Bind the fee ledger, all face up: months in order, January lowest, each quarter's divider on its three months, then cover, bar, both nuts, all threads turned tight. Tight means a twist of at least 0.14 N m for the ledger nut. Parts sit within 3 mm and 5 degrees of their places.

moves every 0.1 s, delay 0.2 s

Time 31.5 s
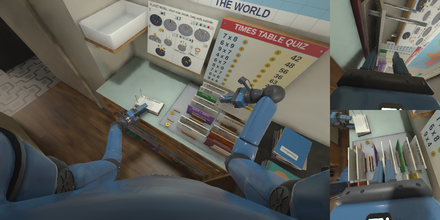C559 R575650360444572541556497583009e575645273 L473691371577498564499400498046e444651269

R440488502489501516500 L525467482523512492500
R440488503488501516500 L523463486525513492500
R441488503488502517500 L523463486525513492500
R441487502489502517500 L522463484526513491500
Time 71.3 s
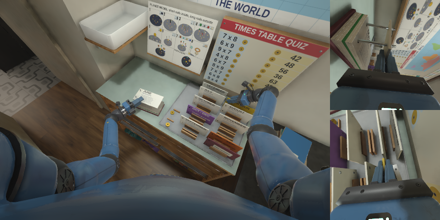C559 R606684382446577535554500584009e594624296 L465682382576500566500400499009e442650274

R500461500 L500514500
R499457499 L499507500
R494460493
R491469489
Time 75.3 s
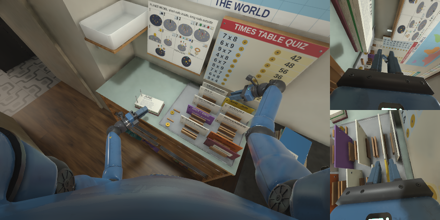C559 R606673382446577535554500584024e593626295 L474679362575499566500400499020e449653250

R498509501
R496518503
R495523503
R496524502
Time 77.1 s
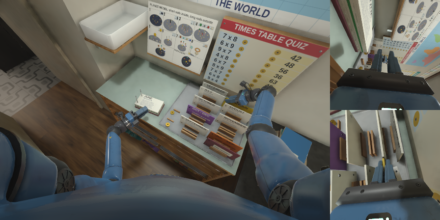C559 R604685383446577535554500584009e593624297 L474679362575499566500400499020e449653250

R506478496 L506493498506503498500
R508469494 L509491496509504498500
R508461495 L511489496510505497500
R505457495 L512489496511506496500
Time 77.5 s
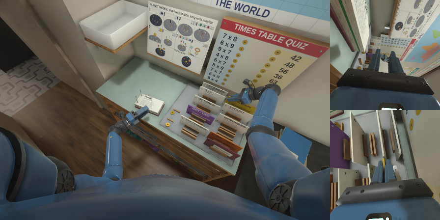C559 R606678381446577535554500584009e593625295 L476677361578493563497400492032e449653251

R497459491 L511489496511506496500
R488465485500499501500 L511490495511506496500
R472475481498500504500 L511489495511506497500
R457483480496501507500 L511489495511506497500
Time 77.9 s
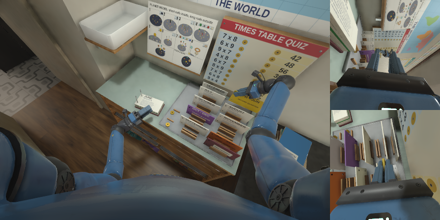C559 R606659377446577535554500584009e593628292 L482672359582477552489404474032e448653256

R445487484494501510500 L511489495512506496500
R437487490493501512500 L511490495511506496500
R434487493493501513500 L511490495511506497500
R434487493493502514500 L511490495511506497500
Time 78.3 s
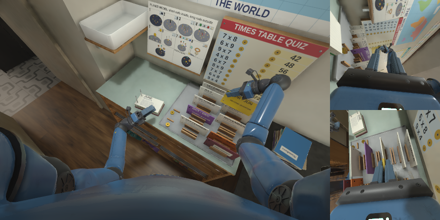C558 R584652370437572530555514582009e583636287 L487667357585465539481410460032e447652263

R434487492492502514500 L511489495511506496500
R435486492493501513500 L511489494511506496500
R435486493493501513500 L511490494511506497500
R435486493492502514500 L511490494511506497500
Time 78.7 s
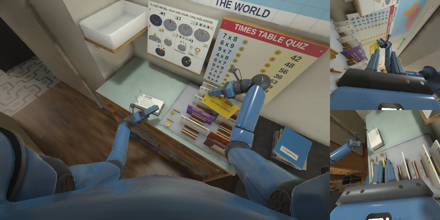C559 R555646367425561525553533578009e573641283 L492662354586454525473420447032e448651270

R435486493493502514500 L510490495511506496500
R436486493493502513500 L511491495511505496500
R440487493493502512500 L512490495510505497500
R446489494494502511500 L515488495509505498500
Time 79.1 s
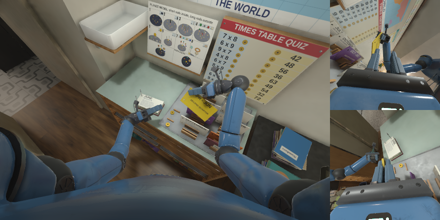C559 R527640363415548521547551572009e564644279 L497658352584447509464432437032e449649278

R460494497496501508500 L520485496506503499500
R475498500498501504500 L524483497503502499500
R487501501 L520486498
R494501500500500501500 L513491500500500500468
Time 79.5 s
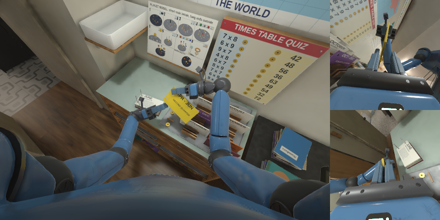C559 R510637362410540520542560568009e559646277 L504653351583445500459438433032e451648281

L506496500
hold
hold
R500500500
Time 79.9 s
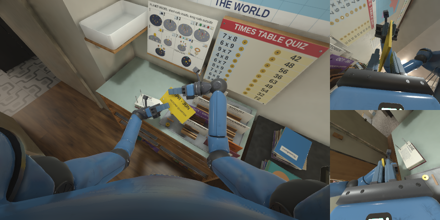C559 R507637362410539520541561568009e558646277 L509649350583444499458439433032e452648279

hold
hold
hold
hold
hold
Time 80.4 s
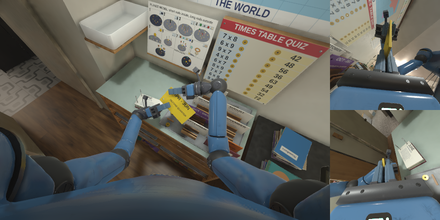C559 R507637362410539520541561567009e558646277 L509650350583444499459439433008e452648279

R500500500500500500520
hold
hold
hold
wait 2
